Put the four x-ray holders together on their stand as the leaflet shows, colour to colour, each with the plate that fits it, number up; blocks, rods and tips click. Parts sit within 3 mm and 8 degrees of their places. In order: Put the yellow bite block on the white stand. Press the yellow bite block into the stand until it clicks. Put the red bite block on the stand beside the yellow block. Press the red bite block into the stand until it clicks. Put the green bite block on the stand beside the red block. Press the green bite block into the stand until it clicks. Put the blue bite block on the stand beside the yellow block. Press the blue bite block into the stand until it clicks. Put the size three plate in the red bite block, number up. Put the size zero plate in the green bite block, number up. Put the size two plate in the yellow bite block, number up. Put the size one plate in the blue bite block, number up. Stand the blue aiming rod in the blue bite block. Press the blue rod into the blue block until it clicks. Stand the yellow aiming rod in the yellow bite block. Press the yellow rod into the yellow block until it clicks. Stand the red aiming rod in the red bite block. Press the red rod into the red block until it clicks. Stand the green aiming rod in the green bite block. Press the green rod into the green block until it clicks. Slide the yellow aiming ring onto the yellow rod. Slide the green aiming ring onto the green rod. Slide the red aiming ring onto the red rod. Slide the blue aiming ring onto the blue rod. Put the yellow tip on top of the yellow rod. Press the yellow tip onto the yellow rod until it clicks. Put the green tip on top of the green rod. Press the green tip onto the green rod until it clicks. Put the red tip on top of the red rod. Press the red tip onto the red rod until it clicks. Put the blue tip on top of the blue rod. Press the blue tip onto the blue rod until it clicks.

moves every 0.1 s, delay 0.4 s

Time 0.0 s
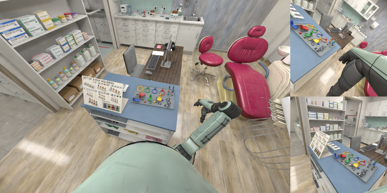C551 R602664351500600500502500600115t519487648i527625649m505626650r484626645e548652276

hold
Rm500498500
Ri497500500m500477498r500488501
Ri495500500m501448482r500451492
Ri493500499m502436455r502430465
Rm502454450r503441438
Rm502481465r503473445
Rr501495471
Rm500498492r500500491
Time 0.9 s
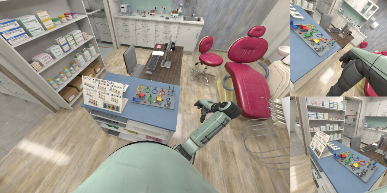C551 R602664351500600500502500600092t519487648i522623649m506572630r483575635e548652276

Ri500501500m500500494
R500495500501500499500t500503501i500497500m500500496r500500499
R500488500502500499500t500507501i500494500
R499478499503500498500t500510501i500491500
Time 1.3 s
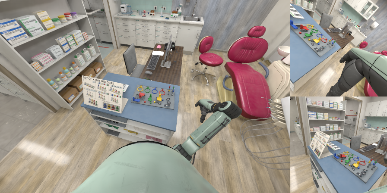C551 R602664351500600500502500600081t520487647i520621650m508552594r486548581e548652276

R499468498505500496500t500511500i500490500
R499462499506500495500t500510500i500490500
R499460499506500495500t500510500i500490500
R499466499505500496500t500510500i500490500
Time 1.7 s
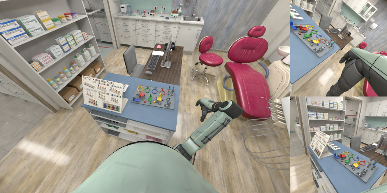C551 R602659351502600503501497600070t520494649i520614650m508553590r487548580e548651277

R500476499504500497500t500511500i500489500
R500488500t500511500i500489500
R500496500t500510500i500489500
Rt500510500i500489500
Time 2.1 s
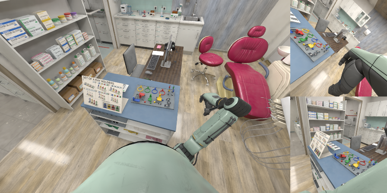C551 R602643351510599512501488599051t520507649i520601650m508553590r487548580e551649278

Rt500510500i500495500
Rt500510500i500495500
Rt500503499i500493499 B500500502
Rt501516496i503478495m500500497r500501497 B501500506
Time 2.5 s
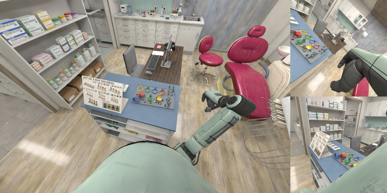C551 R602639351511598514501486599031t520520649i520587650m508552590r487548580e552649278

Rt500501500i500499500m500500501r500500501 B502500512
Rt500503500i499500500m500500501r500500501 B503500519
R499500501t499495502i498511502 B505500525
B506500530
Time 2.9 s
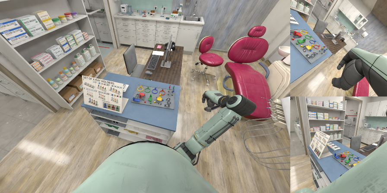C551 R602639351511598514501486599015t520530648i521576649m508552589r486549579e552649278

R499500501 B506500535
B507500541
R499499500 B508500546
B509500550
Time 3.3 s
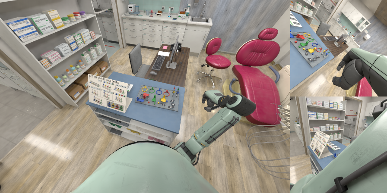C551 R601639351511598514501486599016t519531649i520580650m508552590r487548580e552649278

R499500501 B510500554
B511501558
B511501561
R499500500 B511501563
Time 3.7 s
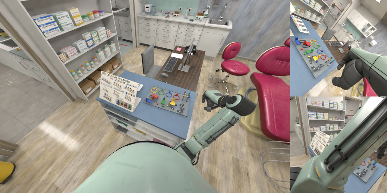C551 R601639351511599514501486599018t519530649i520581650m508552590r487548580e552649279

B511501565
B512501567
B513501568
B513501568
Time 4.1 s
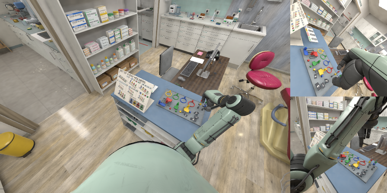C551 R601639351511599514501486599018t519530649i520581650m508552590r487548580e552649278

B512501569
B512501568
B512501567
B512501565
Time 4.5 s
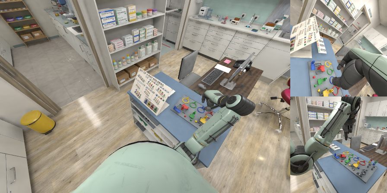C551 R601639351511599514501486599018t519530649i520581650m508552590r487548580e552649278

B511501563
B511501561
B510501558
B510501554
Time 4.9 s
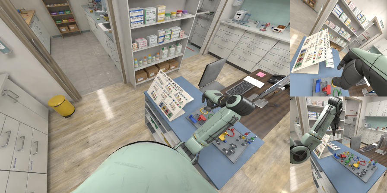C551 R601639351511599513501486599018t519530649i520581650m508552590r487548580e552649279

B509501549
B508501545
B507501541
B506501536
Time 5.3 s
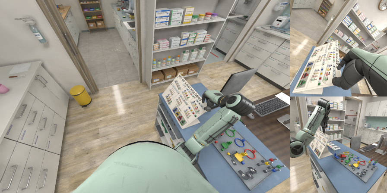C551 R601639351511599513501486599018t519530649i520581650m508552590r487548580e552649278

B505500530
R501500499 B505500524
R501500499 B504500519
B502500513
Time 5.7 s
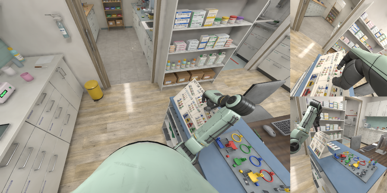C551 R601639351511599513501486599018t519530649i520581650m508552590r487548580e552649278

R501499499 B501500507
B502500502
B507500500
B514500500
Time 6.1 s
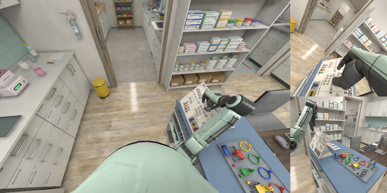C551 R601640351511599513501486599018t519530649i520581650m508552590r487548580e552649278

B523500499
B530500498
B537500497
B543500497
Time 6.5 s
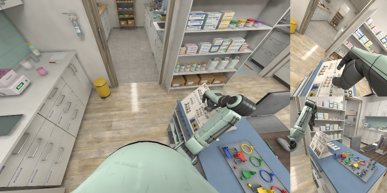C551 R602639351511598514501486599018t519530649i520581650m508552590r487548580e552649280

B549500498
B553500499
B557500499
B560500499
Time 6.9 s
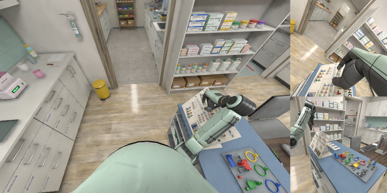C551 R602639351511598514501486599018t519530649i520581650m508552590r487548580e552649279

B562500499
B562500499
B562500499
B561500500
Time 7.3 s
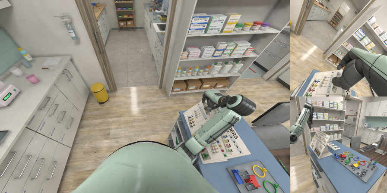C551 R602639351511598514501486599018t519530649i520581650m508552590r487548580e552649278

B558500500
B555500500
B551500500
B547500499
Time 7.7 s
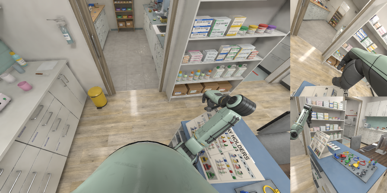C551 R602639351511599514501486599018t519530649i520581650m508552590r487548580e552649278

B540500499
B533500500
B526500500
B519500500
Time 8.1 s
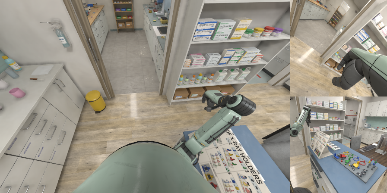C551 R602639351511599513501486599018t519530649i520581650m508552590r487548580e552649278

B511500500
hold
B501500497
B501500492
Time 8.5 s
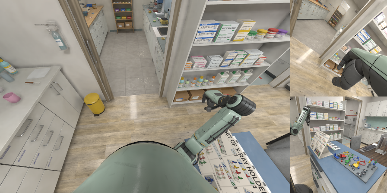C551 R602639350511599513501487599018t519530649i520581650m508552590r487548580e552649278

B502500485
B503500478
B504500472
B505500467
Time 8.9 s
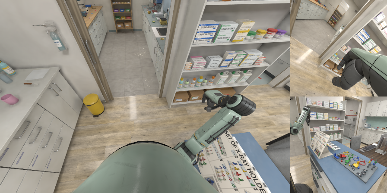C551 R602639351511598514501486599018t519530649i520581650m508552590r487548580e552649279

R500500498 B506500461
B506500456
R501500500 B507500451
B508500448
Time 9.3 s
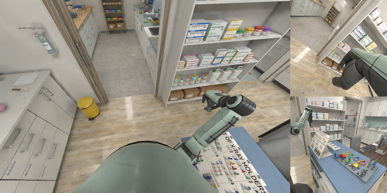C551 R602639351511599514501486599018t519530649i520581650m508552590r486548580e552649278

B508500444
B509500440
B509500437
B509499435
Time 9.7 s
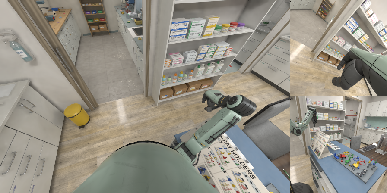C551 R602639350511598514501486599018t519530649i520581650m508552590r487548580e552649278

B510499433
R500500499 B510499432
B510499431
B510499431
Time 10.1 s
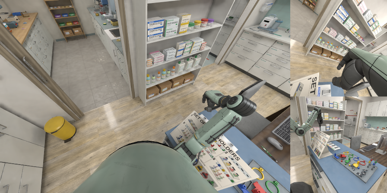C551 R602639350511599514501486599018t519530649i520581650m508552590r487548580e552649278

B510499431
B510499432
B510499433
B510499436
